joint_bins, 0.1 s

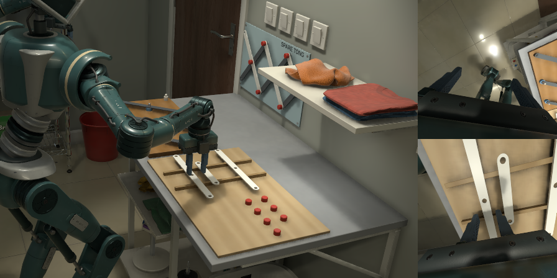R joints 110 115 -115 125 80 -89 -54, 243 -475 58, 0 0 -100, 91 -42 0, 37. L joints 121 81 -95 120 -72 110 -113, 330 358 253, 0 0 -100, 42 -91 0, 110. Torso joints 324. Base. Camera -916 -1443 862, 71 57 -42, 65 -76 7

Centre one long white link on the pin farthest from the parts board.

126 128 124 126 125 134 127 85 128 128 128 128 128 128 128 255 128 128 128 128
